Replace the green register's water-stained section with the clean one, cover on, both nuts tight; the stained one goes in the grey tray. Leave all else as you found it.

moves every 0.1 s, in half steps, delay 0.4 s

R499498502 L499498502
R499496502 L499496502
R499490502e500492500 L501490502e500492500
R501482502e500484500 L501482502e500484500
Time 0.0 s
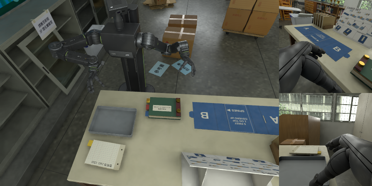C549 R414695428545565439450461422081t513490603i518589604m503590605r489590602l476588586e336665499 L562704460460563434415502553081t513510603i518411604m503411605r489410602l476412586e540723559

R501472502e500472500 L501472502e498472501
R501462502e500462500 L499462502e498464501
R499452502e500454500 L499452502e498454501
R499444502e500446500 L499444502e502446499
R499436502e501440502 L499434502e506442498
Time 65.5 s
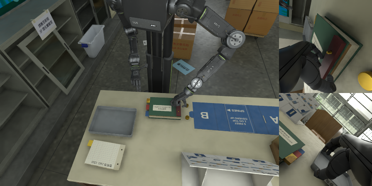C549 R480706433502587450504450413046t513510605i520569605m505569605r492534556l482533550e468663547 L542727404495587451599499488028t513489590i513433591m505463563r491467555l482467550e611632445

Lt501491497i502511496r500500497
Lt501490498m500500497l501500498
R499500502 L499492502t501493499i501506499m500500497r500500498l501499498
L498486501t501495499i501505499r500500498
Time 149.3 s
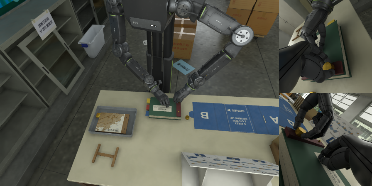C549 R524724408530586459551449431000t514540602i521544605m505542604r492535551l482534546e452666489 L544721415500600500596500528016t516475604i519447605m505447604r492464547l482465543e612620433

L498500499500522500500
L496500499500530500500t493473488m500511495
L498500499500534500500
L498500499500538500500
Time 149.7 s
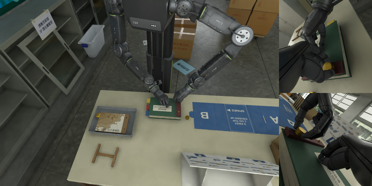C549 R524724408530586459551449431000t514540602i521544605m505542604r492535551l482534546e452666489 L544721415499600500597500526016t516475604i519447605m505447605r492464547l482465543e612620432

L499500498499542498500
L501500496499542498500
L501498496499532498500
Lt493472488i500511496
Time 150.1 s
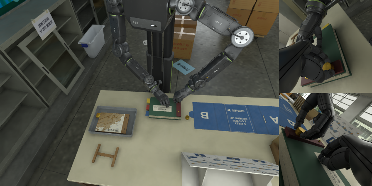C549 R524724408530586459551449431000t514540602i521544605m505542604r492535551l482534546e452666489 L544721415499600500600501509016t515476604i519448605m505447604r492464547l482465543e607616422

hold
L499500496
hold
Lt492474489i497509497m500513494
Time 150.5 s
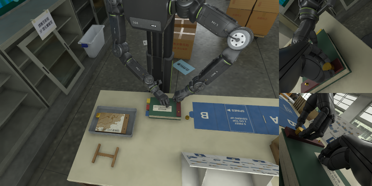C549 R524724408530586459551449431000t514540602i521544605m505542604r492535551l482534546e452666489 L544721415500600500600500491016t515475604i519447605m505446605r492464547l482465543e600611413

L497500497500514500500
L496500495500536500500e462486464
L496500495500554500500
L494500495500564500500t491475488i498511496
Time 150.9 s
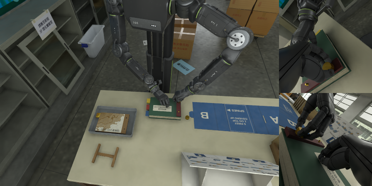C549 R524724408530586459551449431000t514540602i521544605m505542604r492535551l482534546e452666489 L544721415500600500599500490015t515474604i521448605m504445605r492464547l482465543e600611413

L497500497501554498500
L498500501501536498500t497476490i498511496m501510495
hold
Lt498475489i498512496m501510495
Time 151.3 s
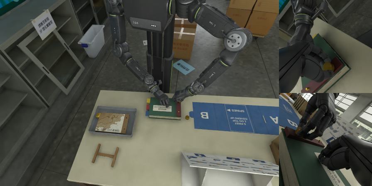C549 R524724408530586459551449431000t514540602i521544605m505542604r492535551l482534546e451666489 L544721414499600500596501471015t510475604i520447605m504447605r492464547l482465543e596610409

hold
Lt499474489m501511495
Lt498481493i498509497m501508496
Lt499494498i499503499m500502499
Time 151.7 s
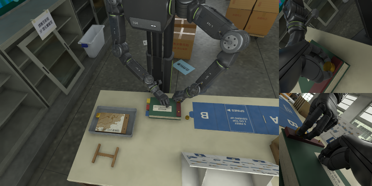C549 R524724408530586459551449431000t514540602i521544605m505542604r492535551l482534546e451666488 L544721414499600500589501454016t509475604i521446605m504447605r492464547l482465543e591609405

Lt499501500i500499500m500499500
Lt499501500i500499500m500498500
Lt499501500i500498500m500497500
L500500500t499501500i500497500m500497500
Lt500506499i500494500m500494500r500500501l500500501
Lt501509499i500493500m501493500l500501503
Lt502506500i499495500r500502505
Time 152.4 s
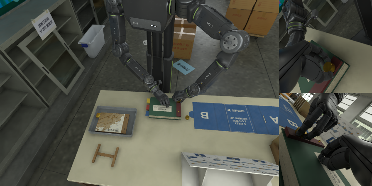C549 R524724408530586459551449431000t514540602i521544605m505542604r492535551l482534546e451666488 L544721414500600500588501453020t510478604i521445605m504445605r492464547l482465543e591609405

Lr500501503l501501504
Lm500499501l500500503
Lr500500502
L500500500500492500500t501499500l500500501e514504510
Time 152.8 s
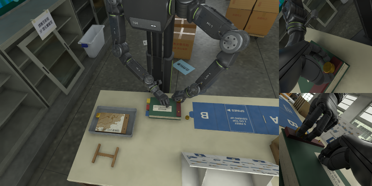C549 R524724408530586459551449431000t514540602i521544605m505542604r492535551l482534546e451666488 L544721414500600500588501453034t511484604i521438605m504438605r492464548l482466545e591609405

L498500501500466500500l500500501e541512533
L498500501500440500500r500500502
L498500501500424500500
L500498500500422500500r500501502l501501501
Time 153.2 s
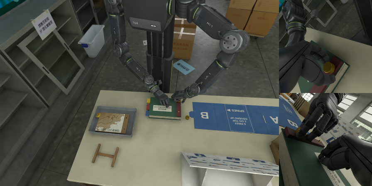C549 R524724408530586459551449431000t514540602i521544605m505542604r492535551l482534546e451666489 L544721414500600500588500453036t512486604i520437605m505437606r492466552l481466548e591609405

L502498499500428500500
L503498497499436498500
L505498496499442498500
L505498496499446498500
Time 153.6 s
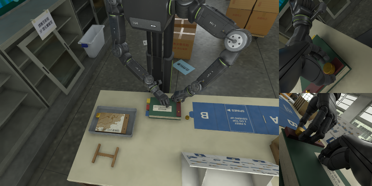C549 R524724408530586459551449431000t514540602i521544605m505542604r492535551l482534546e451666488 L543721415499600501598501483036t512485604i520437605m505437606r492466554l481467549e601613415

L503498497498440499500
L503500497498430501500
L503500495498418501500
L503498495498408501500
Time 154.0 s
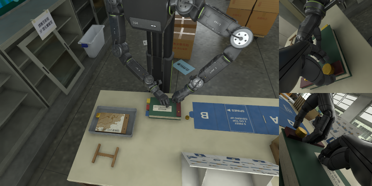C549 R524724408530586459551449431000t514540602i521544605m505542604r492535551l482534546e451666488 L543721415500600501598500519036t512485604i520437605m505437606r492467555l482467550e610618427

L503498497498404499500
L503500497498402499500
L502500499498402499500
L500500500500400500500
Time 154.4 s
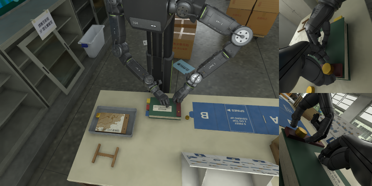C549 R524724408530586459551449431000t514540602i521544605m505542604r492535551l482534546e451666488 L543721415500600501584500555036t512485604i520437605m505436606r492467555l482467550e614625441

L500500500500418500500
L500500500500446500500
hold
hold
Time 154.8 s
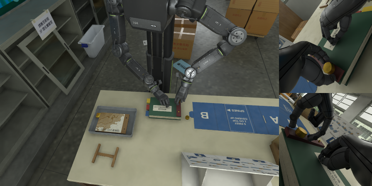C549 R524724408530586459551449431000t514540602i521544605m505542604r492535551l482534546e451666488 L544721414500600500543500590036t512485604i520437605m505437606r492467555l482467550e613635455

hold
hold
hold
hold
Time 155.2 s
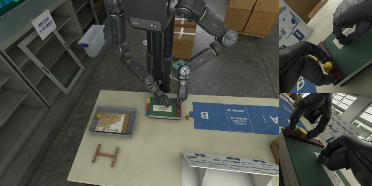C549 R524724408530586459551449431000t514540602i521544605m505542604r492535551l482534546e451666488 L544721414500600501514499599036t512485604i520437605m505437606r492467555l482467550e610641462

L498500499
L496500499
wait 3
Lt500498500i500502500m501503499
Lt500492500i500508500m501509499
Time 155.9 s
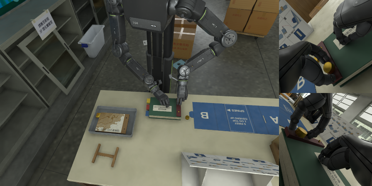C549 R524724408530586459551449431000t514540602i521544605m505542604r492535551l482534546e451666488 L544721414500600500514500599036t512485604i520437605m505437606r492467555l482467550e609641462

Lt500491500i500509500m500509500
Lt501493499i500503499m500503499
Lt500502500i500501500m500501500
Lt500501500i500502500
Lt501489497i499505499m500506498r500499499l500500499
